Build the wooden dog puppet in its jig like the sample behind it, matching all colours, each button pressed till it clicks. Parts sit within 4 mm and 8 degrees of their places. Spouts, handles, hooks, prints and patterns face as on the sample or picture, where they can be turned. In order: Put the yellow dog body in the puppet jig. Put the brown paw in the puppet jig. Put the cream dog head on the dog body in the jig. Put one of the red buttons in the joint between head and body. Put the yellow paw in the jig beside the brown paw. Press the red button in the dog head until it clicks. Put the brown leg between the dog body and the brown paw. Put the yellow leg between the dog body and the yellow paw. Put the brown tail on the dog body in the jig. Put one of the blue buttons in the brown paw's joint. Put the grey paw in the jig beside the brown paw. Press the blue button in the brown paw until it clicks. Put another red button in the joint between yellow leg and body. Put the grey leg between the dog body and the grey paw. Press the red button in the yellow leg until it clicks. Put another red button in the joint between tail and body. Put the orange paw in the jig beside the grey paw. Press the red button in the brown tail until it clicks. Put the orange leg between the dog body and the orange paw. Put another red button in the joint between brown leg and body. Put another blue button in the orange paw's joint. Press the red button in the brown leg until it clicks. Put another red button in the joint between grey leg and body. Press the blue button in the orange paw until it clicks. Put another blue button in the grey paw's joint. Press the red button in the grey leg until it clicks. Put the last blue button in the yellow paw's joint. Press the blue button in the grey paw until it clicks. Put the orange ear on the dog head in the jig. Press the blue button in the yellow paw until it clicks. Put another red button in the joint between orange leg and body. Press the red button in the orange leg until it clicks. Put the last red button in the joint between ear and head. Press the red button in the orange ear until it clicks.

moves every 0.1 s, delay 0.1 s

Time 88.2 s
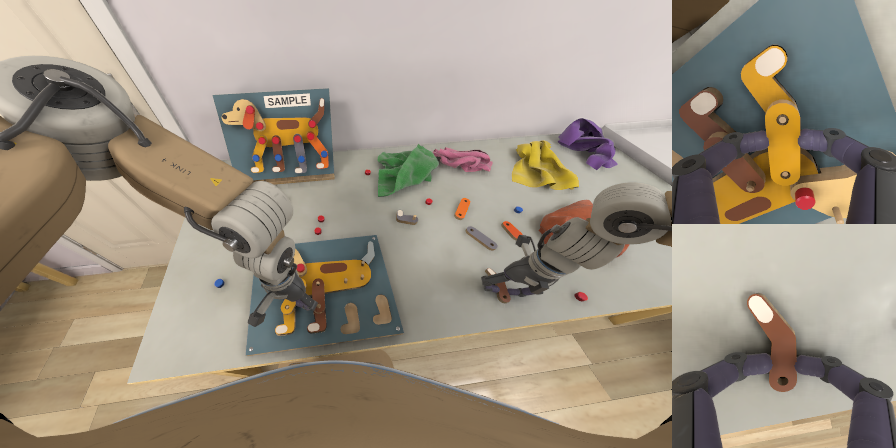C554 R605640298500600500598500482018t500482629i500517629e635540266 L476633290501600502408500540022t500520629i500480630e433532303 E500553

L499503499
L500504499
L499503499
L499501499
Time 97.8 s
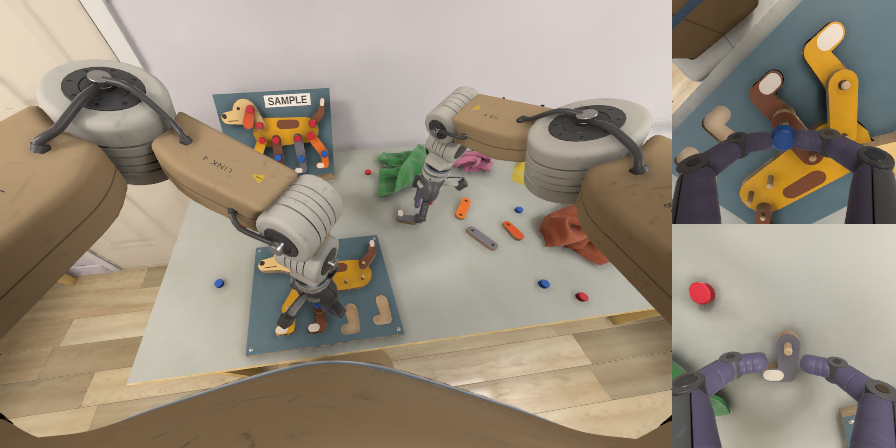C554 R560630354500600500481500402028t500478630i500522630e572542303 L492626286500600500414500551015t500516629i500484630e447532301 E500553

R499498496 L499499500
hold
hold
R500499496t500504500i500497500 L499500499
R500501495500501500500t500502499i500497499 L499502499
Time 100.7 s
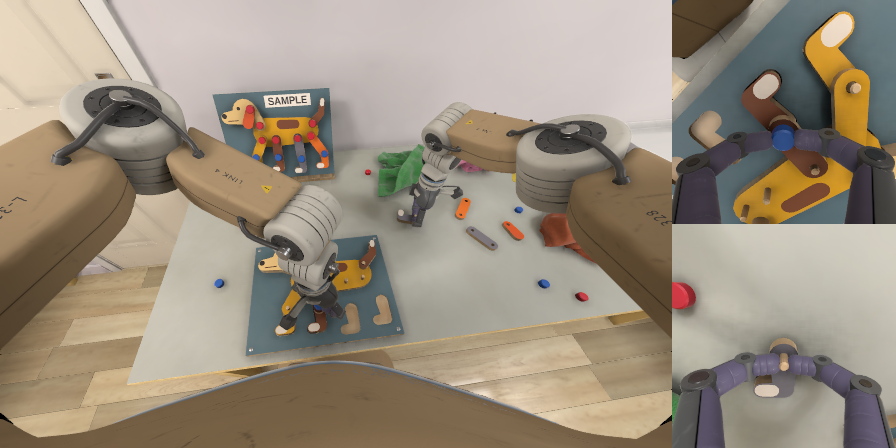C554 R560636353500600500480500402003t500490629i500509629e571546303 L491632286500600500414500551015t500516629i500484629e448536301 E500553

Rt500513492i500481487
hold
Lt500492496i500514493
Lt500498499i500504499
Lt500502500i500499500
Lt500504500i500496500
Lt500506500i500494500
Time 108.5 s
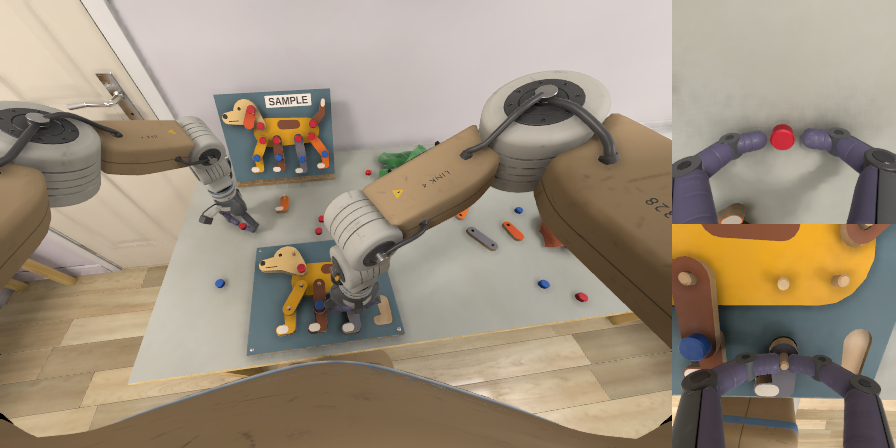C554 R511632285502600499599498514003t500490630i500509630e552534301 L431640347499600500410499544029t500524630i500478630e416542301 E500553

R501502499 Lt500495498i500509497
R501502499 Lt500490495i500516492
R501502499 Lt500487493i500520488
R501502499 Li500516491
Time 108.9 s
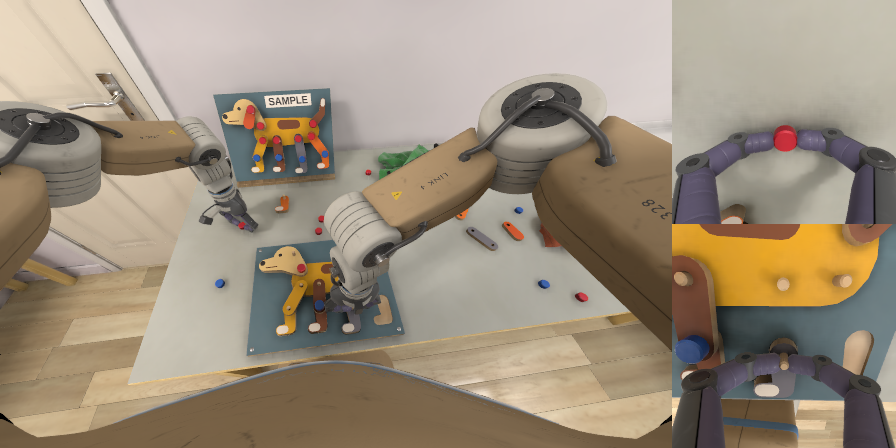C554 R511633285502600499599498514003t500490630i500509630e552535301 L431640347499600500410499544016t500518628i500485628e416542301 E500553

R501502499 Lt500488494i500517491
R501501499 Lt500488494i500518490
Lt500487494i500519490
Li500520489
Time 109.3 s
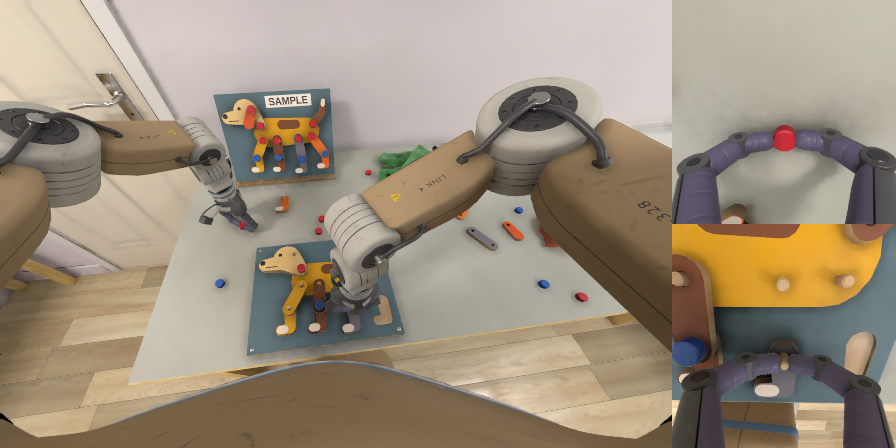C554 R511634285502600499599498514003t500490630i500509630e552536301 L431640347499600500410499544015t500517629i500485629e416542301 E500553

hold
Rt500509494i500484489
Rt500503498i500494497 L501497498
Rt500499500i500501500 L501495498
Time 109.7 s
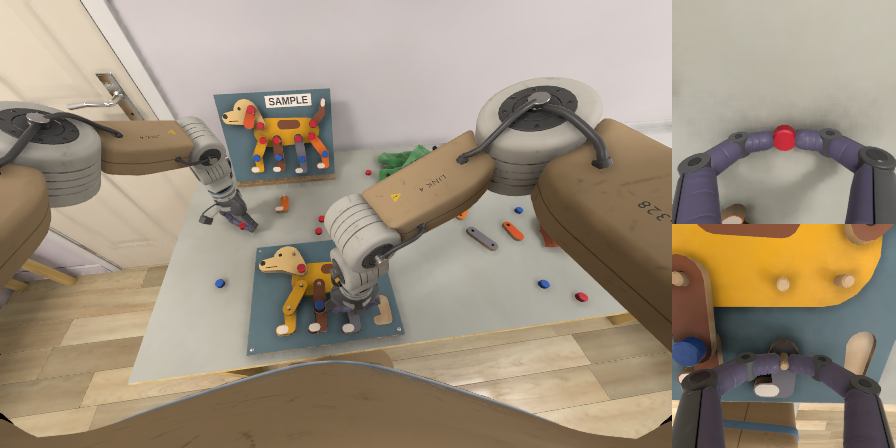C554 R511634285502600500599498514003t500490630i500509630e552536301 L431640347499600500410499544015t500516629i500485630e416542301 E500553

Rt500497500i500503500 L503491495
R501499499t500495500i500505500 L509487490
R501498499t500483501i500518500 L521486478
R501497499t500484500 L533485467
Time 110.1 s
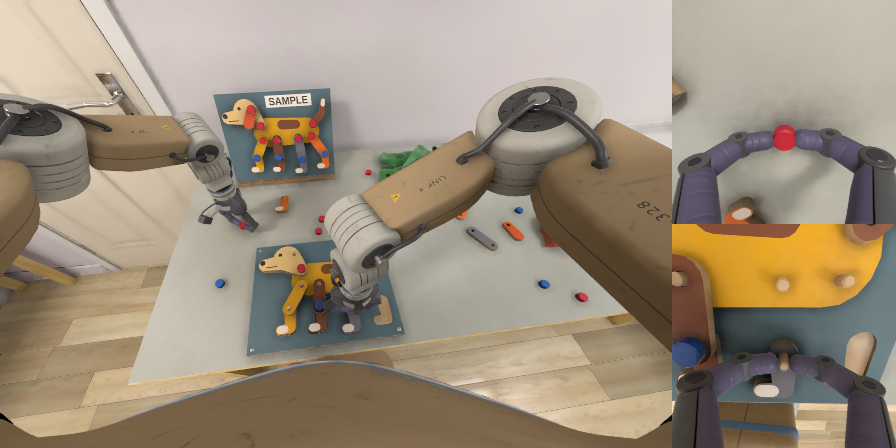C554 R511634285502600499599498514011t500485630i500513630e552536300 L433637344499600501410499544015t500516629i500485630e414539301 E500553

R501492499t500490500i500512500 L542486458
R502487499500501500500 L548485452
R508483502500506500500 L550486450
R516484507500512500500 L550486450
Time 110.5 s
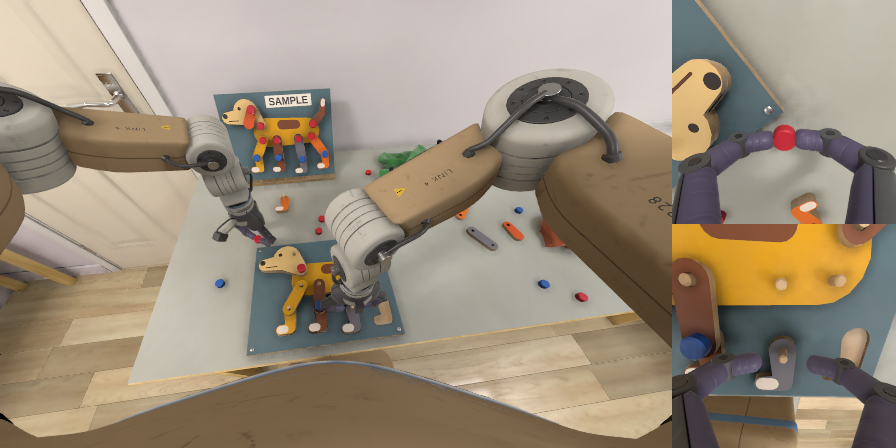C554 R511631286502600499599498513039t500472630i500527630e552534301 L450632327499600501410499544015t500516629i500485630e412535300 E500553

R531489516500524500500 L551487450
R545495523500534500500 L551488450
R555499528500541500500 L547492454e541488504
R557500528500543499500 L539496461e539489502
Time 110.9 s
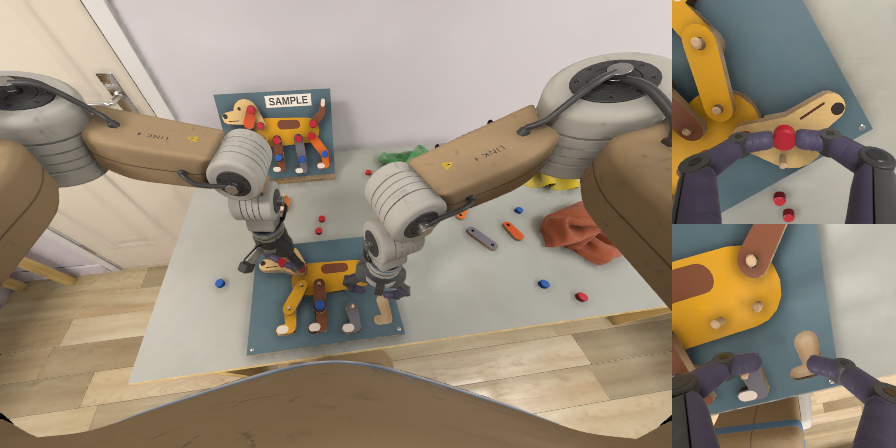C554 R525628293502600499597498475039t500472630i500528630e566531303 L471627308499600501410499544015t500516629i500485630e422535302 E500553

R558499529501544499500 L526498472
R557498529501544499500 L514499484499500499500
R556499529501544499500 L505500493
R556499530500544499500
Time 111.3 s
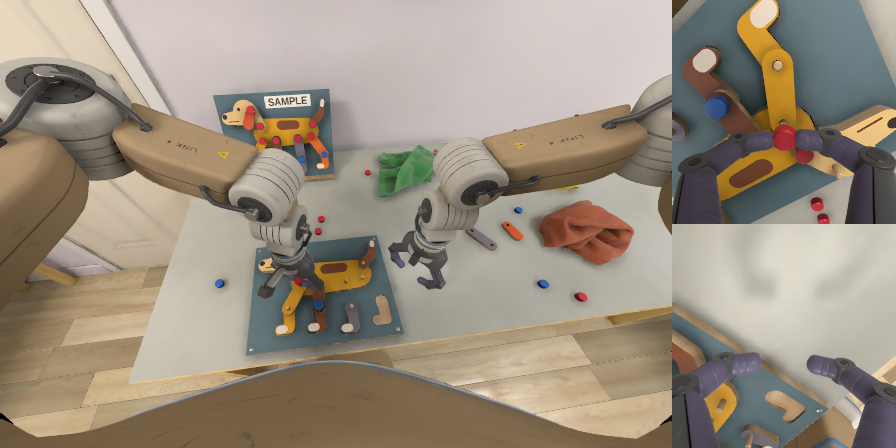C554 R549628306501600498563498422039t500472630i500528630e591532301 L480627298499600501410499544015t500516629i500485630e434532303 E500553

R557499530501544499500e539501482
R557498529501544499500e535500483
R557498529501545499500e527501484
R556498529501544500500
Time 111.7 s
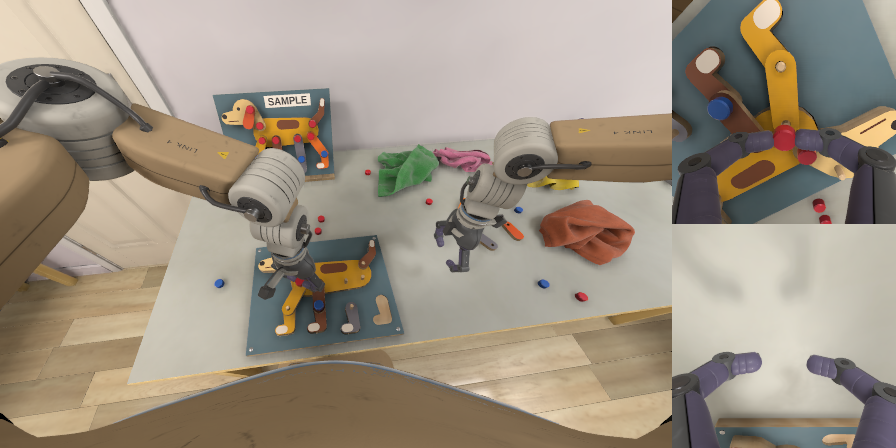C554 R572628319500600498504498400039t500472630i500528630e608532293 L480627298500600500410500544015t500516629i500485630e434532303 E500553

R556499530502544499500
R555499529502544499500
R552503526501541499500
R544507523501534499500
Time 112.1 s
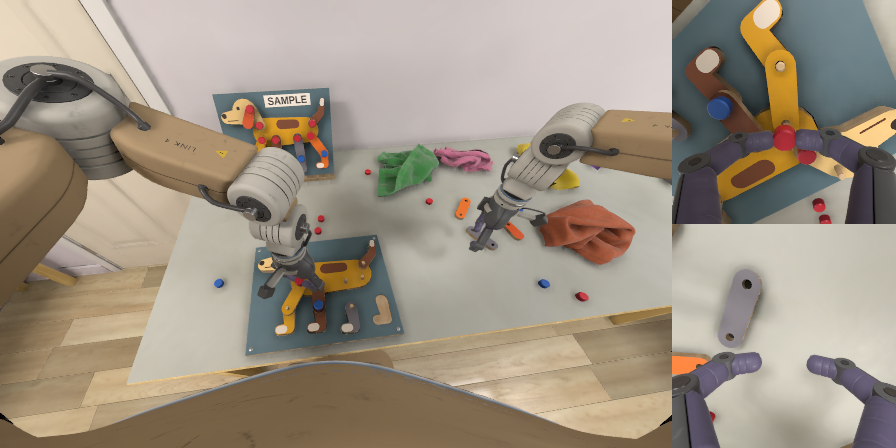C554 R595628331499600499444499417039t500472630i500528630e616534288 L480626298500600500410500544015t500516629i500485630e433532303 E500553

R530508516501524499500
R515506508501513499500
R505502502501505499500 L499498499
hold
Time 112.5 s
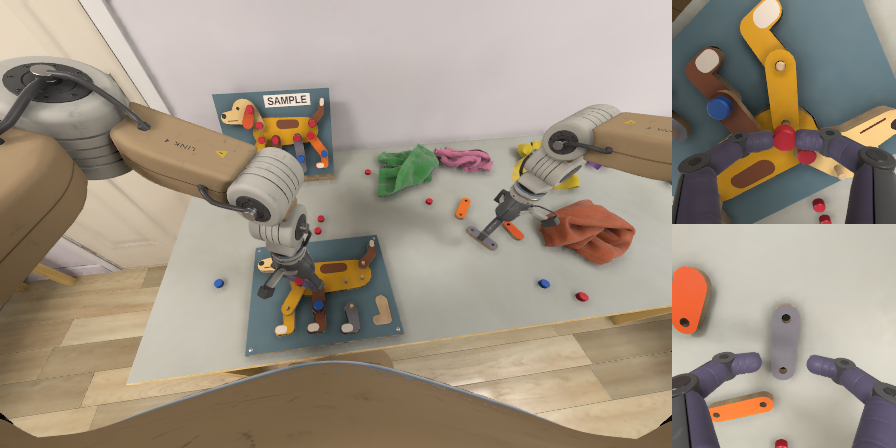C554 R607631337499600499422499438039t500472630i500528630e615538289 L480626298500600500410500544015t500516629i500485630e433532302 E500553

hold
hold
hold
R498498499 Li500520487
R496498499 L498499499
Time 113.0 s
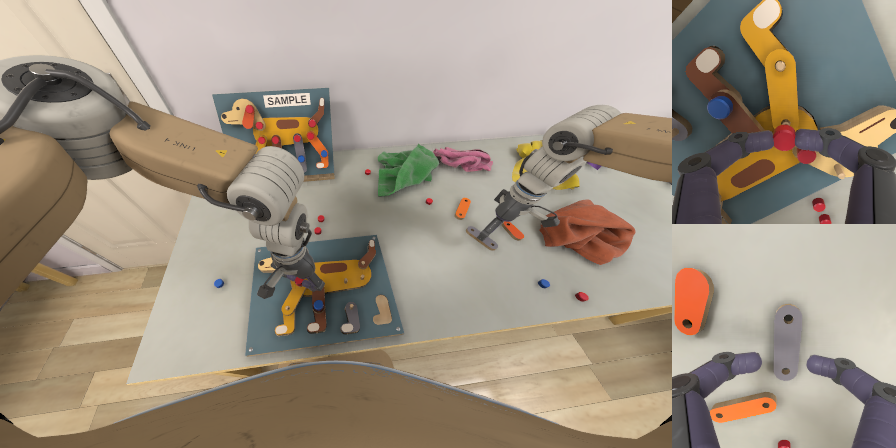C554 R607631337500600500422500438039t500472630i500528630e615538289 L480626298500600500410500544015t500516629i500485630e433532302 E500553

L497499500
hold
hold
hold
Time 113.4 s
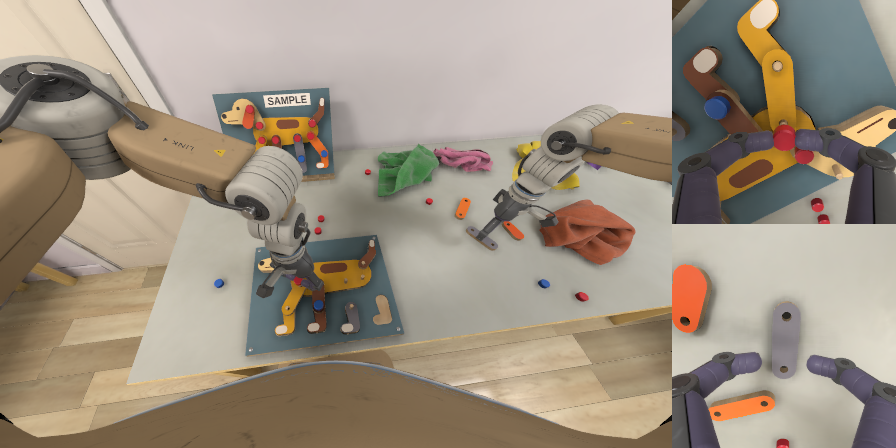C554 R606631337500600500422500438039t500472630i500528630e615538289 L479626298500600500410500544015t500516629i500485630e433532303 E500553

R499500498 L500500498
R498502497 L500502498
R498507497 L499505499
R499513497 L499507499
R499516498 L499506499
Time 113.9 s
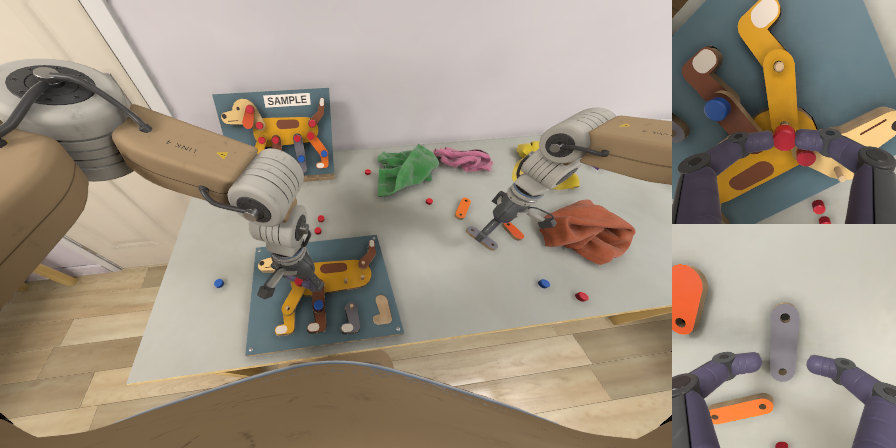C554 R606633337500600500422500438039t500472630i500528630e615539289 L480627298500600500410500544015t500516629i500485630e433533303 E500553

R499515499 L499503499
R499511499
R499505498
hold
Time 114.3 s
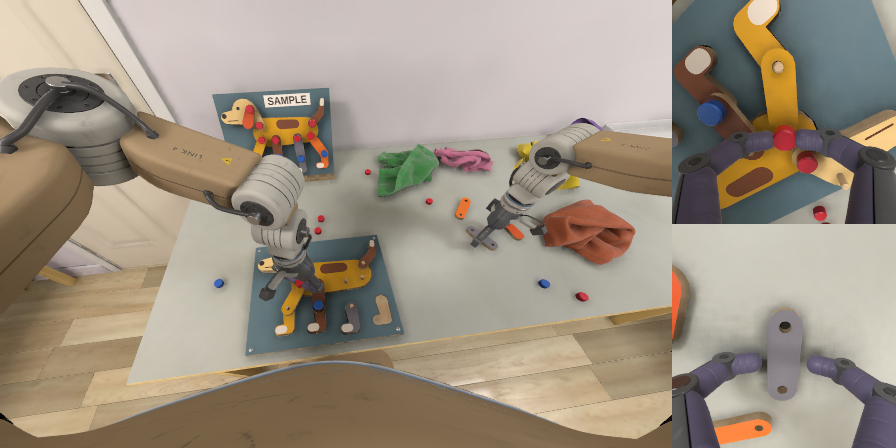C554 R606640337500600500422500438039t500472630i500528630e613543290 L480629298500600500410500544015t500516629i500485630e433534303 E500553

hold
Rt500507500i500490500
R499499499 L500500499
Ri500494500
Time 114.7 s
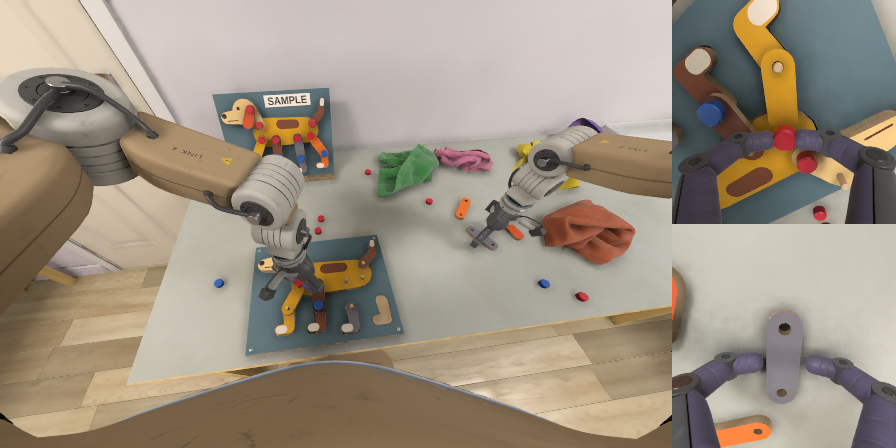C554 R606640337500600500422500438031t500476630i500524630e614543290 L480629298500600500410500544015t500516629i500485630e433534303 E500553

L499501499
Rt500501498i500493497 L499502499
R499499498t500506496i500485493 L499502499
Rt500511494i500479488 L499502499
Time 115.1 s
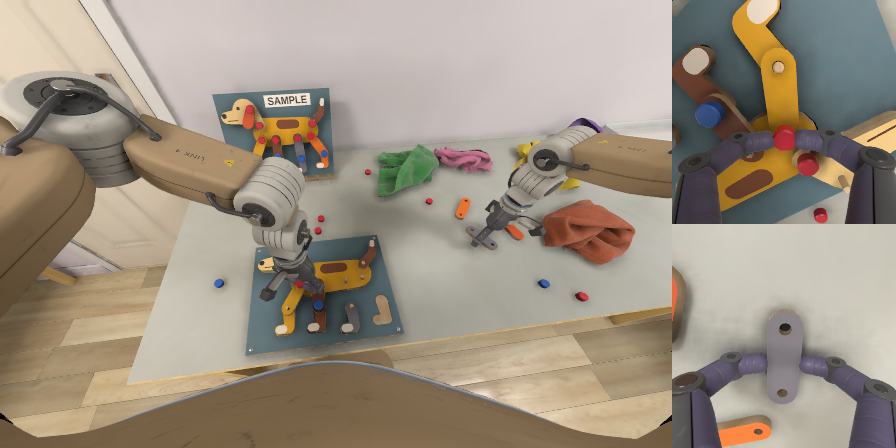C554 R606640337500600500422500438025t500478629i500519630e613543290 L480631298500600500410500544015t500516629i500485630e434535303 E500553

Ri500482490 L499502499
Rt500514494i500480490 L499501499
L499500499
hold
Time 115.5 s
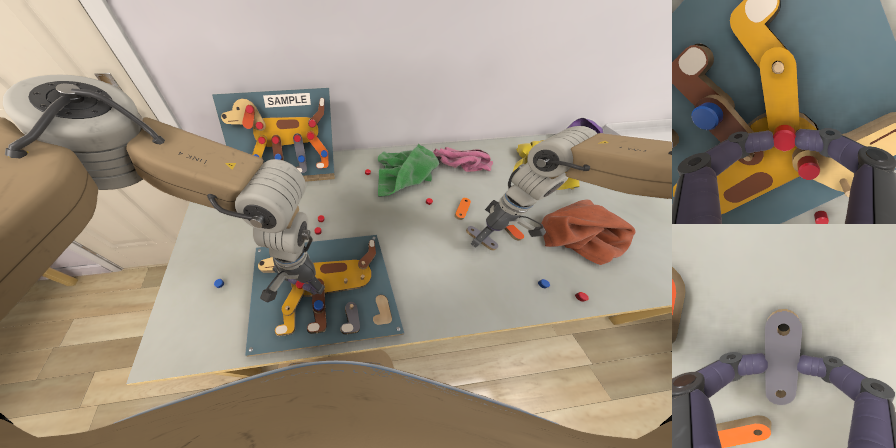C554 R606640337500600500422500438023t500479629i500518630e613543290 L480631298500600500410500544015t500516629i500485629e434536303 E500553

Rt500512494i500481489
Rt500511495i500482491
Ri500483491
Rt500510496i500484492 Lt500491495i500516490
Rt500509496i500485492 L499499499t500497498i500506497
Lt500501500i500499500
Ri500485493 L499498499t500503500i500497500
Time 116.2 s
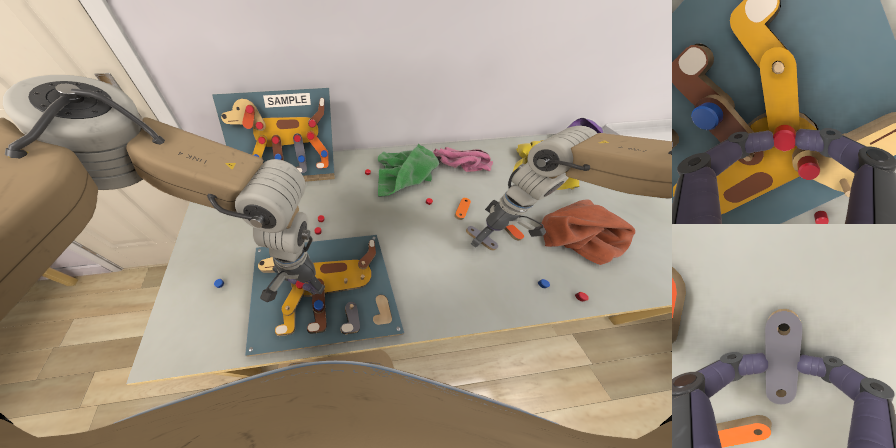C554 R606640337500600500422500438023t500479629i500518630e613543290 L480631298500600500410500544016t500517629i500485629e434536303 E500553

Lt500505500i500495500
Lt500507501i500493500
L499497499t500505501i500495501
L499492499t500502501
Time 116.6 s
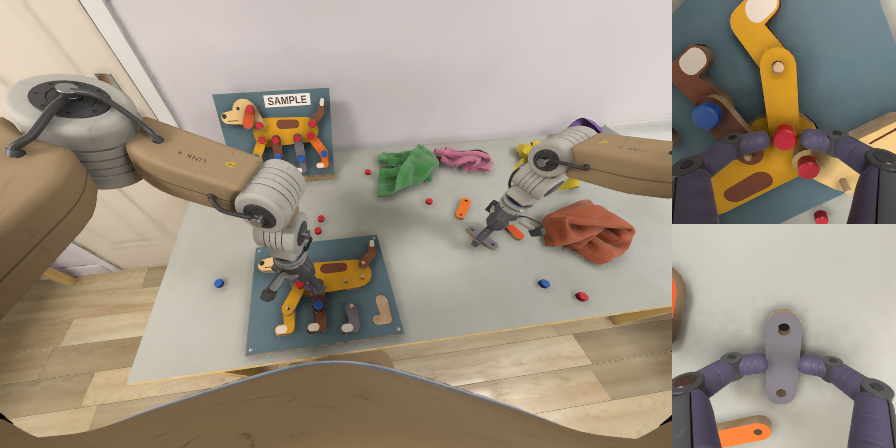C554 R606640337500600500422500438023t500479629i500518630e613543290 L480631298500600500410500544028t500523630i500479630e434536303 E500553

L497488500
L492489502
L488493505
L488498505
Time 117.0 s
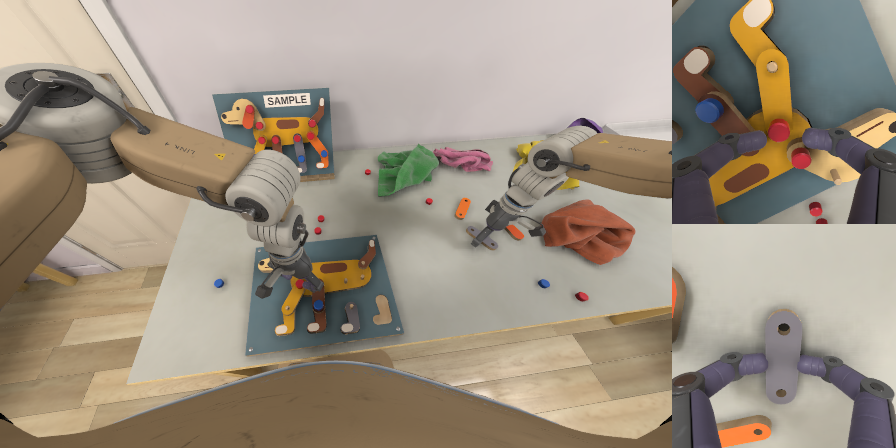C554 R606640337500600500422500438023t500479629i500518630e613543290 L478628299500600500410500544030t500524631i500477630e432533303 E500553

L490502503
L494507501
L497510500
L498511499
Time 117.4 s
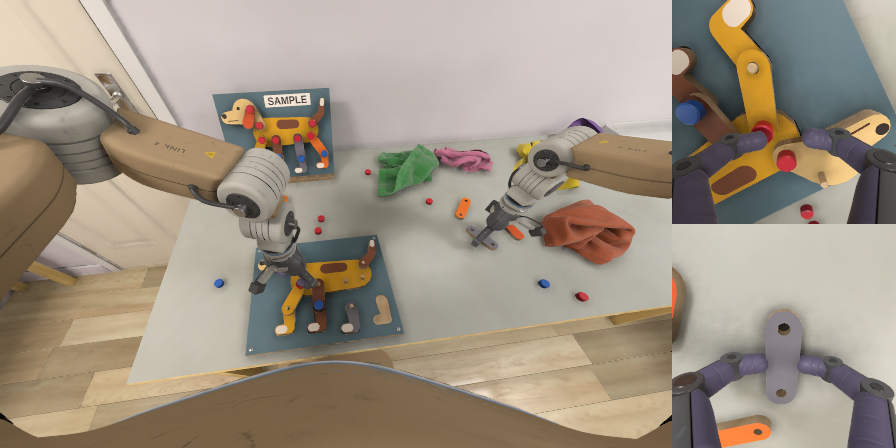C554 R606640337500600500422500438023t500479629i500518630e613543290 L475629301500600500410500544029t500524631i500478628e428534303 E500553

L498513500
L497512500i500497506
L496511500i500495509
hold
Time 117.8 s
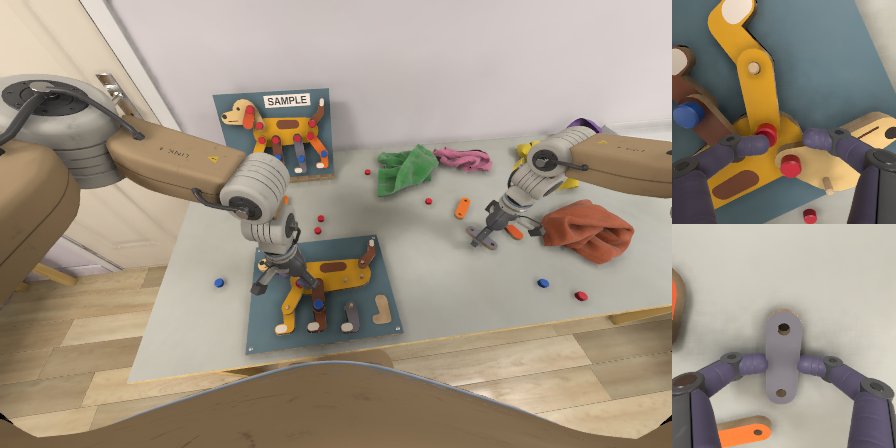C554 R606640337500600500422500438023t500479629i500518630e613543291 L475631301501600500411501545027t500524631i500480623e428536303 E500553

Li500494512
Li500493513
Li500492514
R499497499 L495509500i500490515
R497492499 L494502501i500489515e505497500
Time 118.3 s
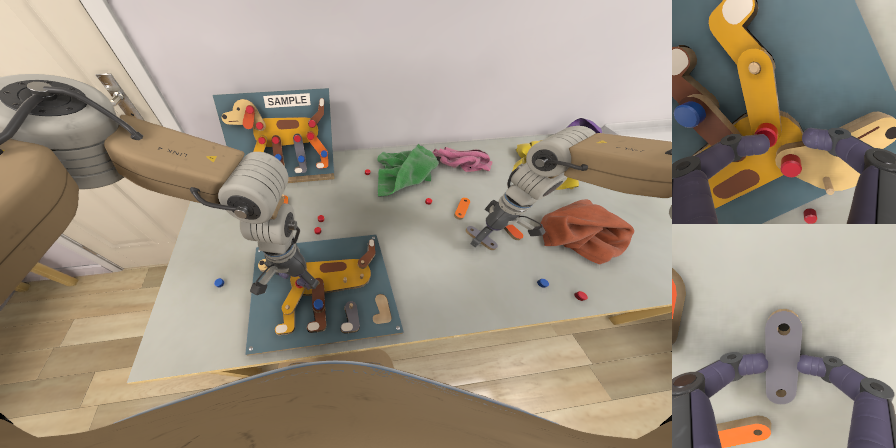C554 R606640338500600500422500438023t500479629i500518630e613544291 L476631301502600500411502545027t500524631i500481624e427536303 E500553

R493483497500501500500i500486493 L493495501
R480470491500503500500 L495490500i500489512
R466463484500505500500t500508497 L497489499
R452470478500507500500e502485498 L496491500501499501500i500493504
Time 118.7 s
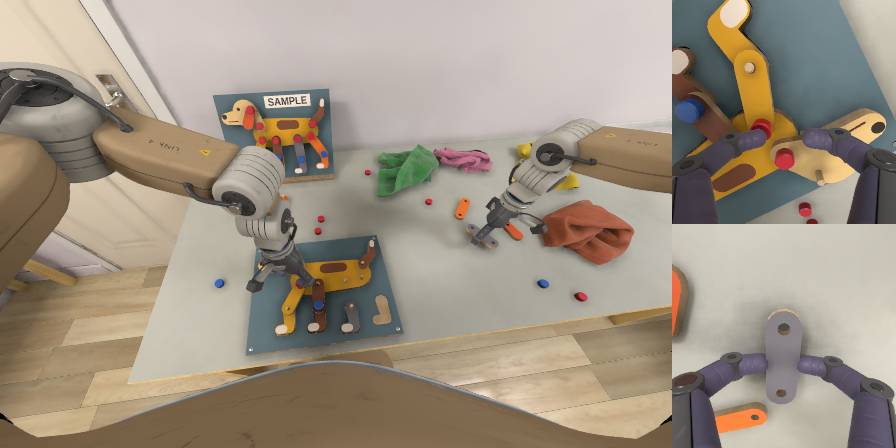C554 R603635336500600500421500439023t500479629i500518630e615540289 L474628301501600500410501545032t500524631i500476635e426533303 E500553

R443485474500508500500e492488507 L492495504501497501500i500499499
R438494472500508500500e484492513 L480498514500493501500i500506493
R435497472499509500500 L467499524500489500500i500507492
R436499471499509500500e469496520 L458499530500486500500
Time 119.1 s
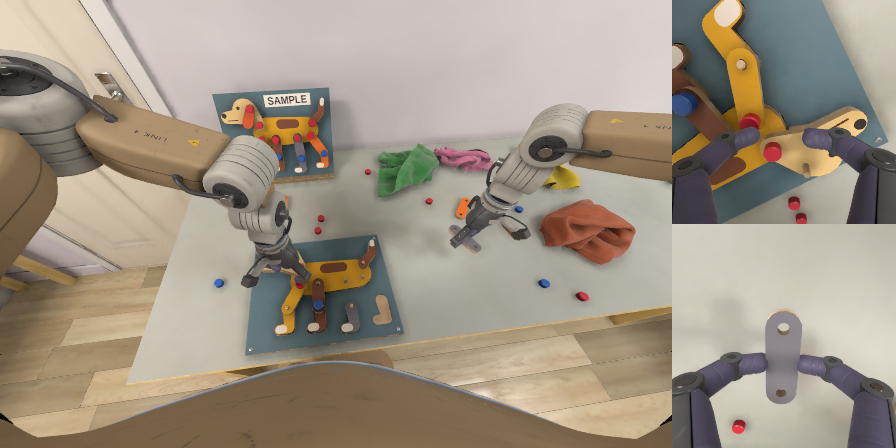C554 R581626326500600501415501448023t500479630i500518630e613534290 L470625304499600500408499540036t500524631i500471637e423531302 E500553

R436500471499509501500e465497521 L453499534500484500500i500502497
R438499472500509501500e461500520 L452498535501484500500
R438499472500509501500 L452498535501484500500
R436499471499509501500 L451499536501483500500
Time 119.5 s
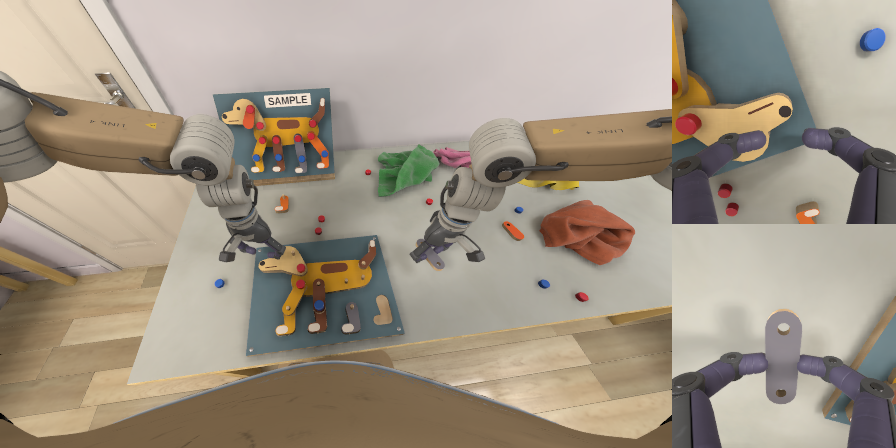C554 R556627315501600501409501459023t500479630i500518630e600533297 L453625317500600500402500520031t500524631i500477631e409530299 E500553

R438499472499509501500e444497514 L452499535500484500500
R437499471500509500500e436494509 L452499535500484501500
R440498473500509500500e437493503 L453499534501484501500
R444499474499508501500e443500497 L453499534501483501500
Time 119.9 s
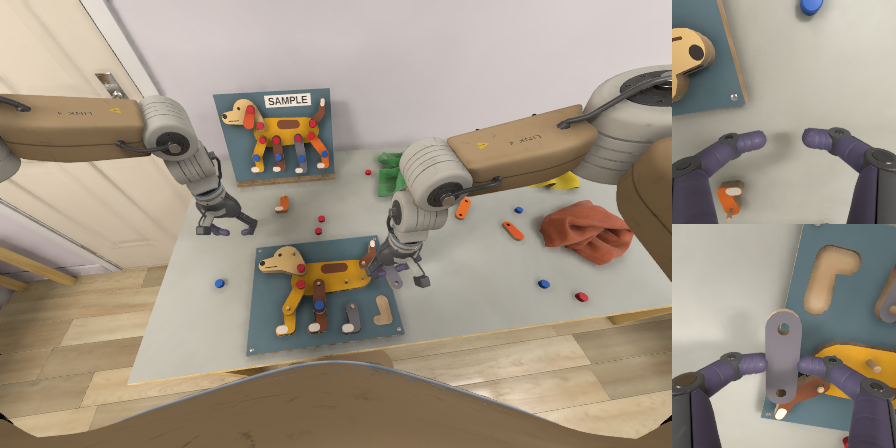C554 R530627303501600501404501471023t500479630i500518630e577533303 L432626332500600499400500496030t500524631i500477631e401531296 E500553

R452499478500507501500e452501495 L453499534501484501500
R467499484500505501500e468504496 L457499533501485501500
R483499491 L464499528501487501500
R494499496500501501500 L477498519501491501500
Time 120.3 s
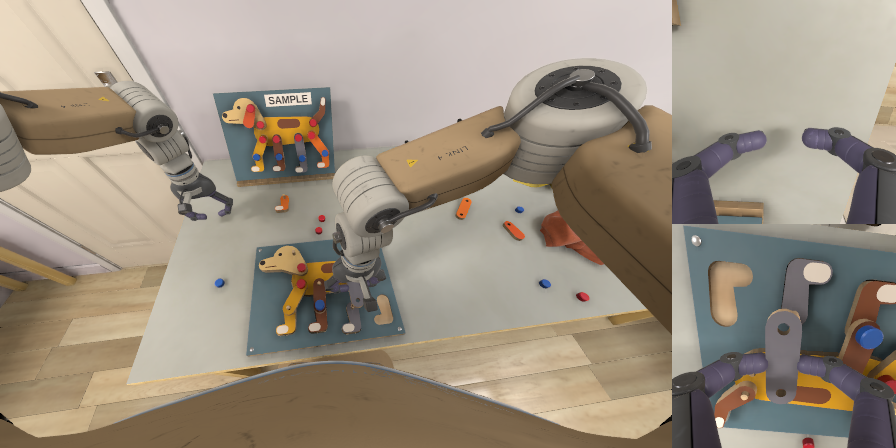C554 R510626294501600500402501481023t500479630i500518630e557533302 L413626347500600499404500474030t500524631i500477631e405534297 E500553

L489499509501495501500
L496498503
L499498499
hold
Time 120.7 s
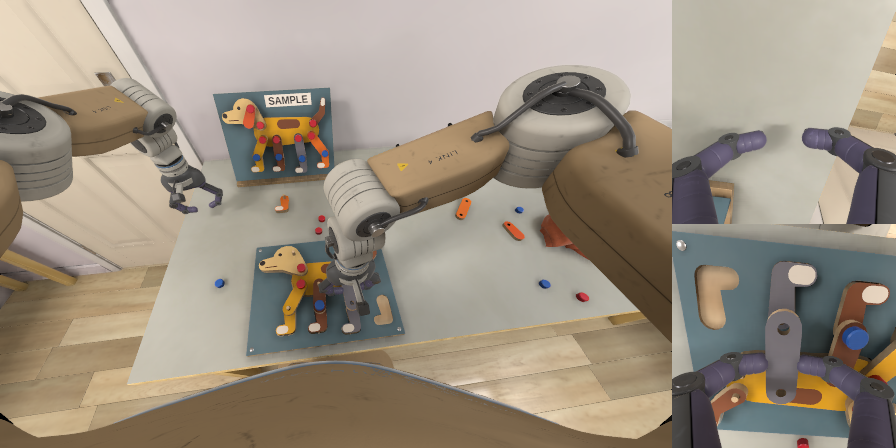C554 R508627293500600500402500482023t500479630i500518630e555533301 L406626353500600500406500465030t500524631i500477631e411538300 E500553

hold
hold
hold
R502499499 L502498497
R504499499 L503497496
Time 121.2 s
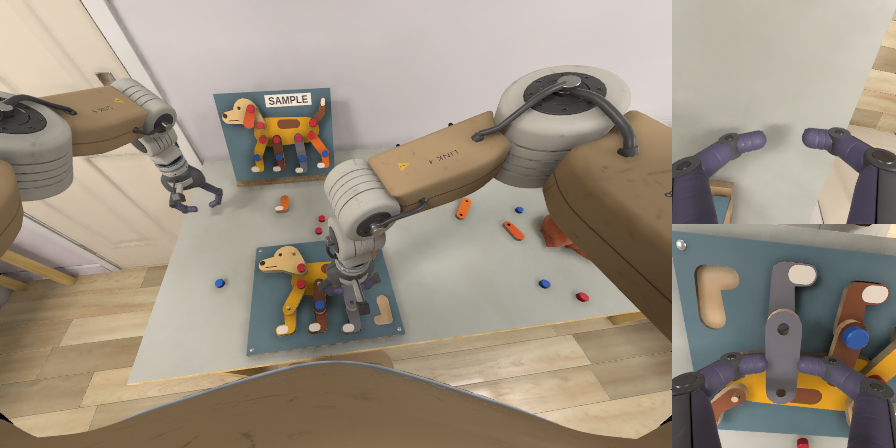C554 R508627293500600500402500482023t500479630i500518630e555533301 L406626353500600500406500465030t500524631i500477631e411538300 E500553

L503497496
hold
hold
R501500499
R500501499501500500500
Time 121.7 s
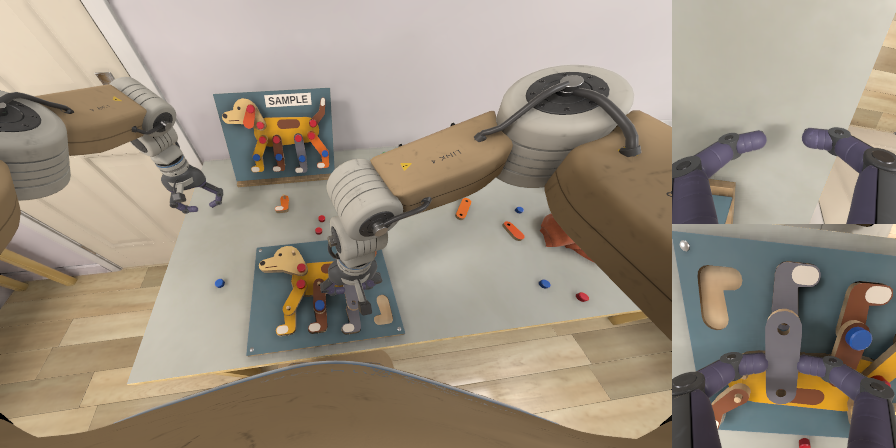C554 R509627293500600500402500482023t500479630i500518630e556533301 L406625353500600500406500465030t500524631i500477631e411537300 E500553

R500504499
R501505499
R501505499
hold
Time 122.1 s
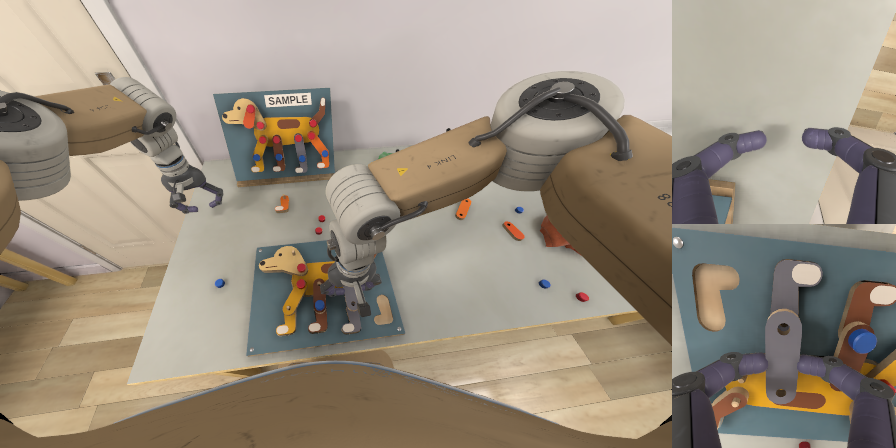C554 R509629294500600501402501482023t500479630i500518630e555535301 L406626353500600500406500465030t500524631i500477631e411537300 E500553

hold
R501499499
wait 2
R501499498
R501500498
R501501498
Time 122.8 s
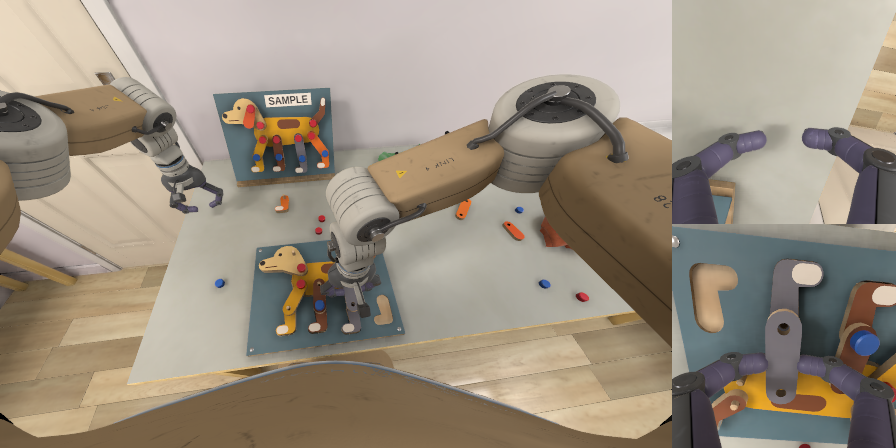C554 R509630293500600501402500482023t500479630i500518630e555535301 L406626353500600500406500465030t500524631i500477631e411537300 E500553

R501502499
R501503499
R501504499
R501504499
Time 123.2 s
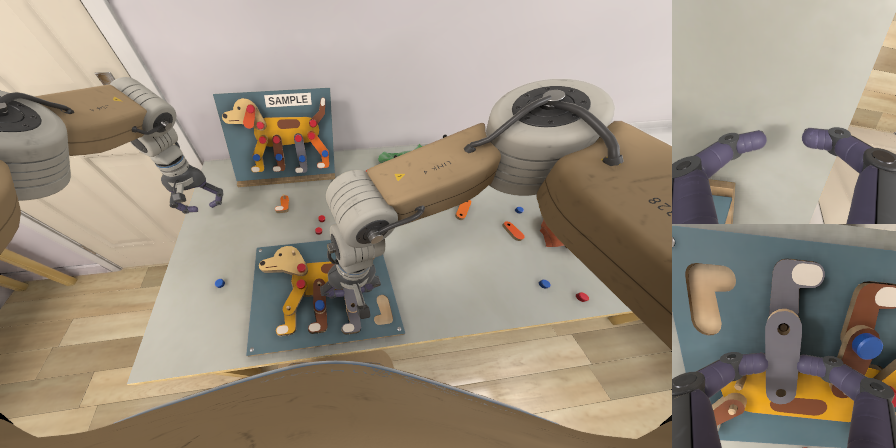C554 R509631293500600501402500481023t500479630i500518630e555536301 L406626353500600500406500465030t500524631i500477631e411537300 E500553

R501503499
R501503499
R501503499
R501504499
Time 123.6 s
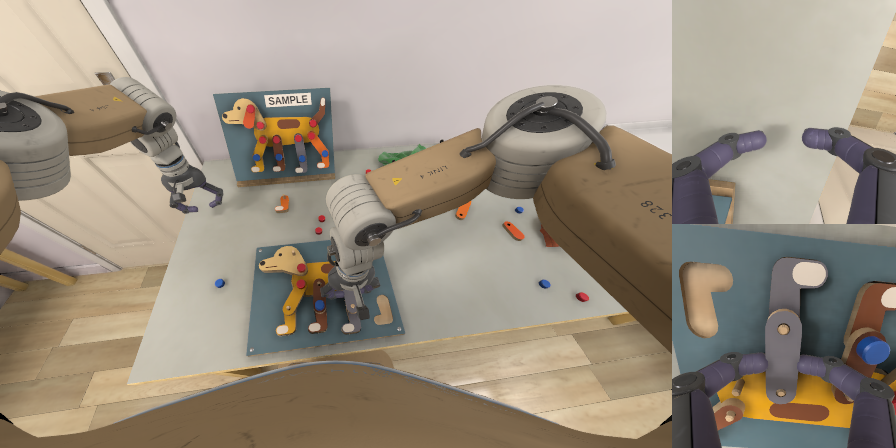C554 R509633293500600501402500482023t500479630i500518630e555538301 L406626353500600500406500465030t500524631i500477631e411537300 E500553

R501503499
R501502499
hold
hold
R501499499
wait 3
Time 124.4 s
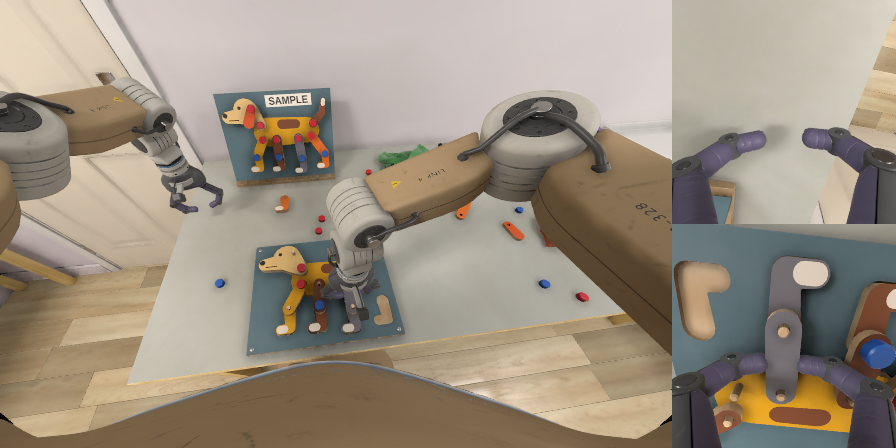C554 R509634293500600501402500482023t500479629i500518630e555539301 L406626353500600500406500465030t500524631i500477631e411537300 E500553

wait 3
R501499499
Rt500509496 Li500501500
Rt500504498i500493497 L502501496t500496499i500505500
R501500499t500499500i500499500 L502505496
Rt500497500i500502500 L502508496t500496500
Rt500496500i500504500 L502508497t500499500i500503499
L502505497t500495498i500509496
